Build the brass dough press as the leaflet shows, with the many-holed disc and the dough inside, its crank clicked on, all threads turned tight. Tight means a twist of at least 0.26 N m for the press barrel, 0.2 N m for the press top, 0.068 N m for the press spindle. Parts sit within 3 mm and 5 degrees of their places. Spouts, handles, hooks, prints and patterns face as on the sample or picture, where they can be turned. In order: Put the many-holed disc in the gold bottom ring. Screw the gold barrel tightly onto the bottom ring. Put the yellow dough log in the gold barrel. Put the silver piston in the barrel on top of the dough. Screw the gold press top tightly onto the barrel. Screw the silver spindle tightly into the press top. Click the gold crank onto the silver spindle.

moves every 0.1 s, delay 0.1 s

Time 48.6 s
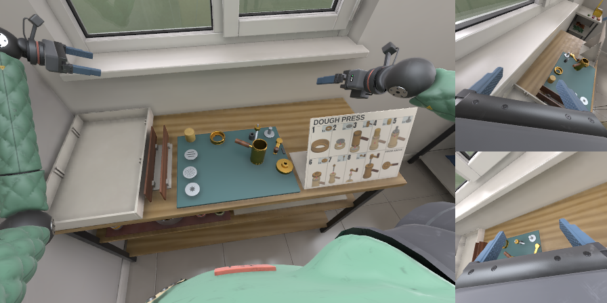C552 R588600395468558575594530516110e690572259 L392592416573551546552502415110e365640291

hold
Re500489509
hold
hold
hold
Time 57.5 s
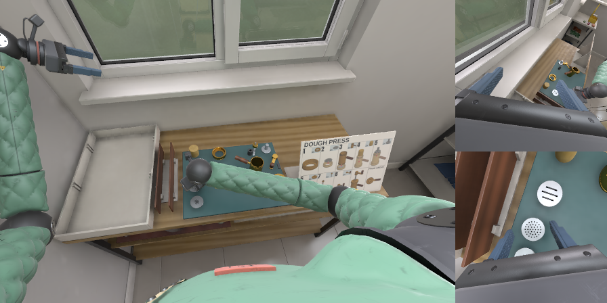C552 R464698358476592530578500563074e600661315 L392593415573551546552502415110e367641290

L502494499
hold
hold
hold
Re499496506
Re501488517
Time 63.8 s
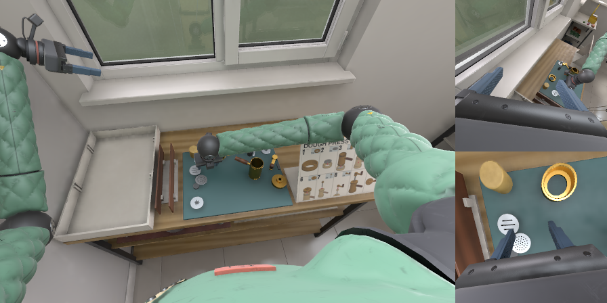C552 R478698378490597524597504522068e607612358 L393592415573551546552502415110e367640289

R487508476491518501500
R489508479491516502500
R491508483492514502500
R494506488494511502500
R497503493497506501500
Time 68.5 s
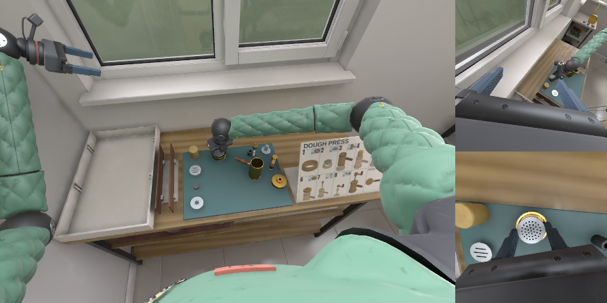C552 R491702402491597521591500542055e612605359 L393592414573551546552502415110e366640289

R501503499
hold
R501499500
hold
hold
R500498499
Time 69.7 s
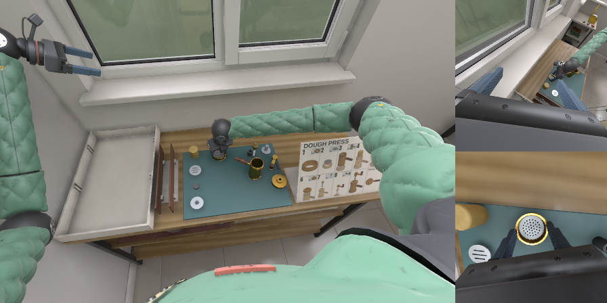C552 R491703403491597520591500542062e611605360 L393592414573551546552502415110e366640289

R510481492498491499500
R518477487497486499500
R525478481497483498500
R530479479497482497500
R530480479496482497514
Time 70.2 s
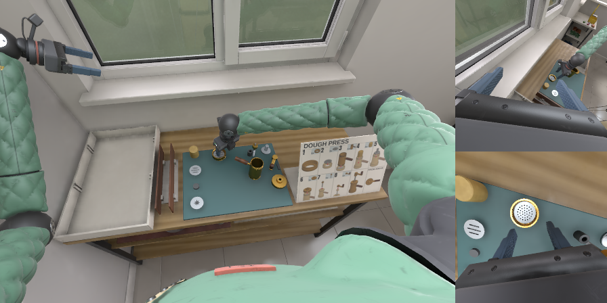C552 R499694396489598515580500560062e620598358 L393592414573551546552502415110e366640289

R532481478496482497500e523479495
R531481479497482497500
R530481479497482496500
R530481479497482496500
R531482478497482496500
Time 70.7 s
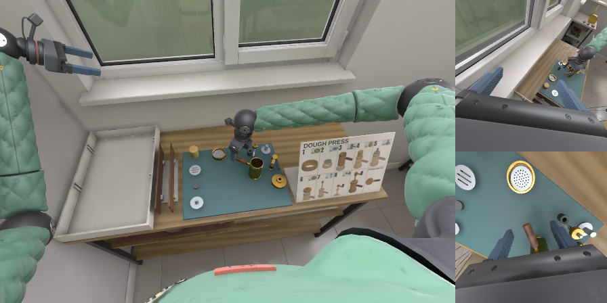C552 R513685387491599507559500581076e634587354 L392592415573551546552502415110e366640289

R531482478498482496500
R531483478498482496500
R532487479498482496500e517484490
R524498484498485496500
R515507490499488497500
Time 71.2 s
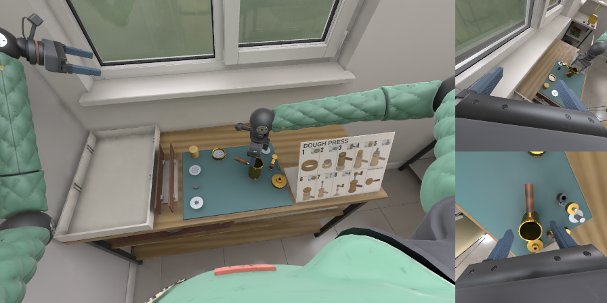C552 R531677375497600501527500596076e646578347 L392592415573551546552502415110e366640289

R506508494499493498500
R502503498
hold
hold
hold
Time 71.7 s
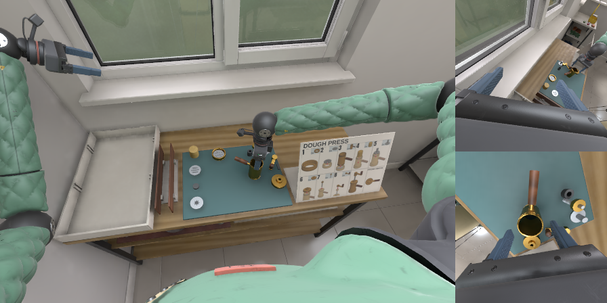C552 R534680373500600499519501598076e648577345 L392592415573551546552502415110e366640289

hold
R499498498
R498498498
hold
hold
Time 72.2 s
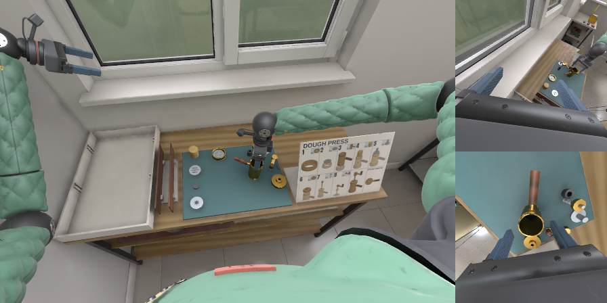C552 R533680373500600499519501598076e647577346 L392592415573551546552502415110e366640289

hold
R499502498
R499504498
R500506498
R500507498
R500511498
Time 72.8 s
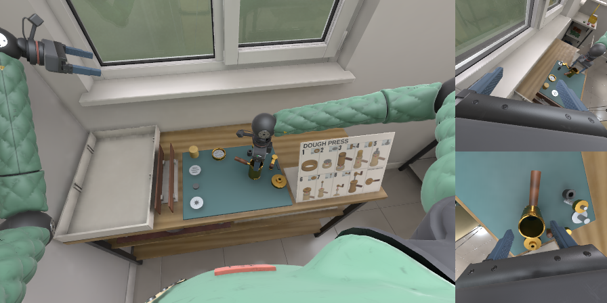C552 R533682373500600499519501598076e647578346 L392592415573551546552502415110e366640289

R499516499
R499519499
R499519499
R500513499
R500505499501500500500
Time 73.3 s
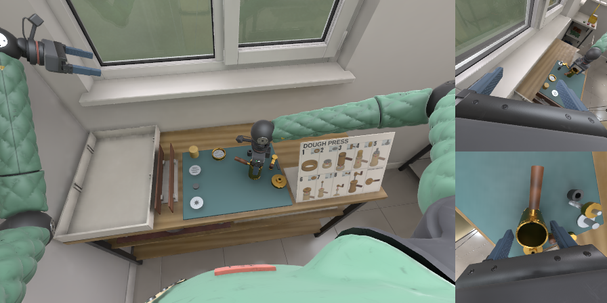C552 R533691373500600499519501598076e645582346 L392592415573551546552502415110e366640289

hold
hold
hold
R500499499500500500460
R500499499500500500460
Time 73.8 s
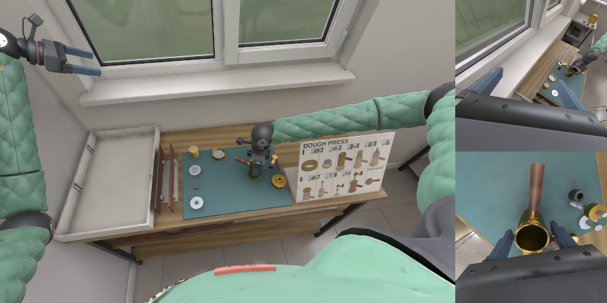C552 R533692373500600500519500598076e645583346 L392592415573551546552502415110e366640289

R500499499500500500460
R499498498500500500460
R499498498500500499490
R499498498500500499490
R498494500500498500490
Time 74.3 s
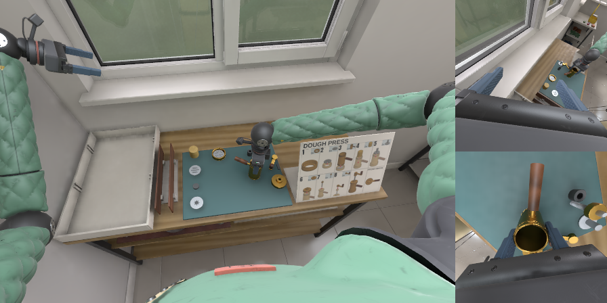C552 R533692373500600500519500598057e645583346 L392592415573551546552502415110e366640289

R495485502500494500500e493493508
R486479508500489500500e487491514
R476480515501485501500e478492520
R470482519501483501500e470497523
R468484521501482500500e467498524
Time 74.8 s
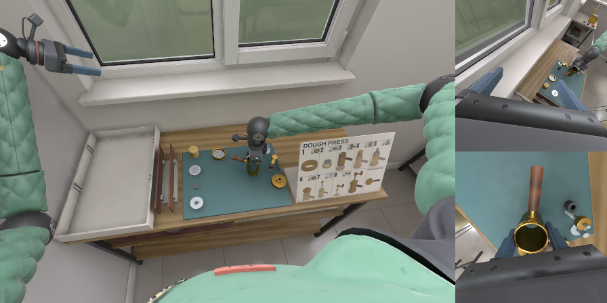C552 R528687376500600499505501600057e640580351 L392592415573551546552502415110e366640289

R467487521500482501500e466499523
R467490521501481501500e464499523
R468490521501481501500
R468490521501482501500
R468490521500482501500
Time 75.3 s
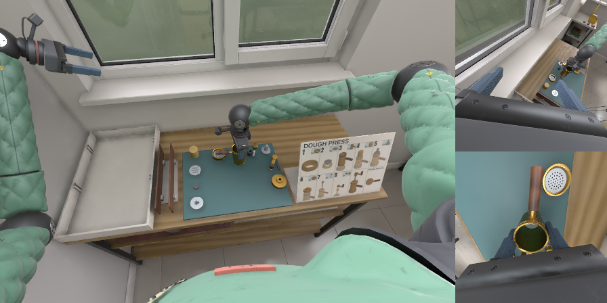C553 R512683388500600500471500596057e626578361 L393592414573551546552502415110e366640289

R468490521500482500500
R468491521500482500500
R468494521501482501500
R473500517501483501500
R480505513500486500500
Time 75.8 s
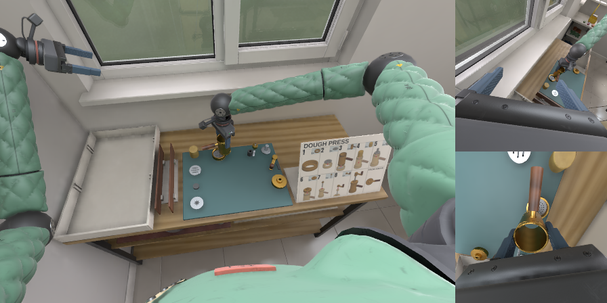C553 R496680400500600500442500581057e610578370 L393592414573551546552502415110e366640288

R488506507500478500500e475503508
R495502502500462501500e484497506
R500497500500449501500e489493505
R502495499500442500500
R501495499500442500500
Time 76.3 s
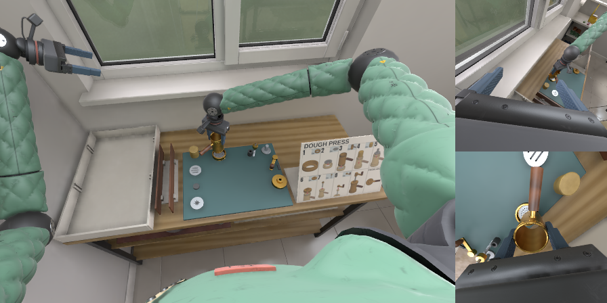C553 R490684404500600500407500538057e602576373 L393592414573551546552502415110e367640288

R500496499500443500500
R500497500500445500500e489493505
R501497499500447500500
R501496499500459500500
R501495499500475500500
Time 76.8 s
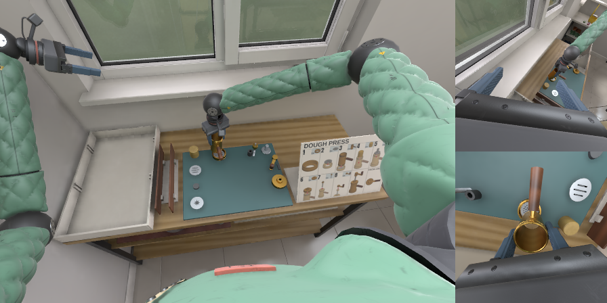C553 R490683404500600501419500442057e600571375 L393592414573551546552502415110e367640288

R501496498499489500500
hold
hold
hold
hold
hold
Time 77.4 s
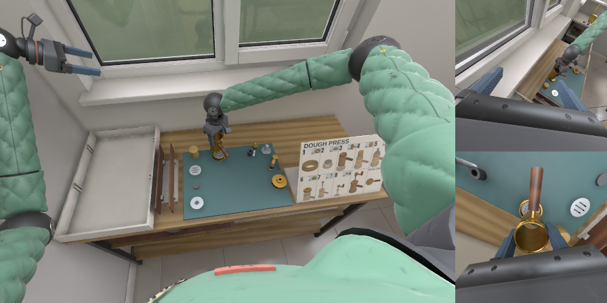C553 R490683404500600500435500424057e600570375 L393592414573551546552502415110e366640288

R502497499
hold
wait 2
R503498495496500496500
R506500491494500493500
R506502492494500493500
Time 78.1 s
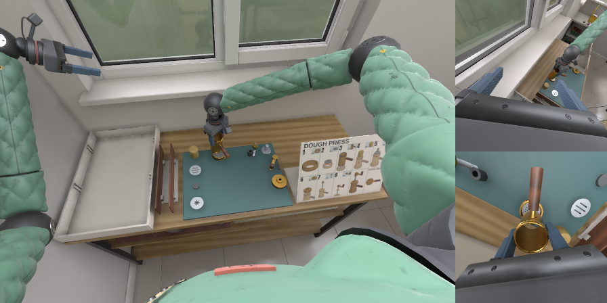C553 R491684403501600498435500424057e599570375 L393592414573551546552502415110e366640288

R504502494496500496500
R502501496498500498500
R502501498
R501501499
R501501499
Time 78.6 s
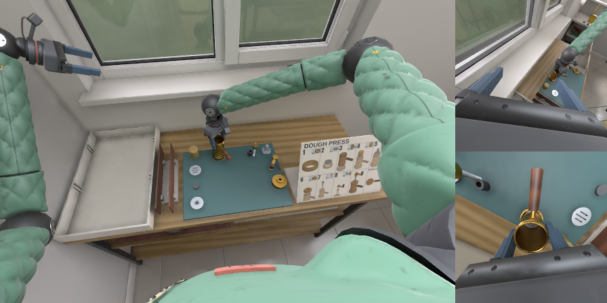C553 R492686401508599492435500424057e597571376 L393592414573551546552502415110e367640288

R501501499
R501503499
R501505499
R501507499500503499500
R501507499500522499500e493511500
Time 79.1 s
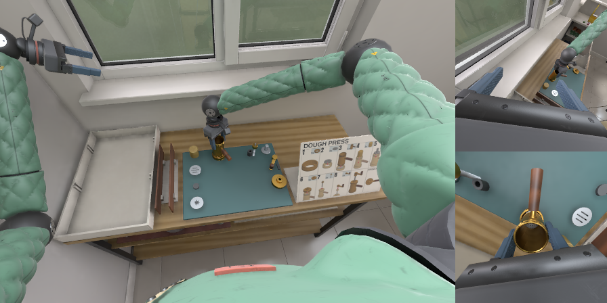C552 R492687402508599492435499424057e596572376 L393592414573551546552502415110e366640289

R500507499500542499500e498514498
R500507499501554499500e503516496
R499500498500555500500e507514495
R499500498500554501500
R499500499500555500500e507512495
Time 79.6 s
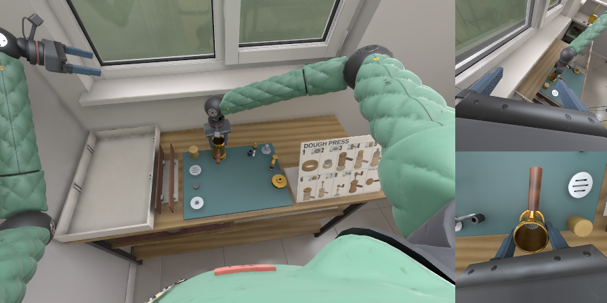C553 R492689401503599489404500474057e599576374 L393593415573551546552502415110e367640289

R499500499500555501500
R499500499500555500500
R499500499500554500500e504511496
R500500500500553500500
R500500500500553500500
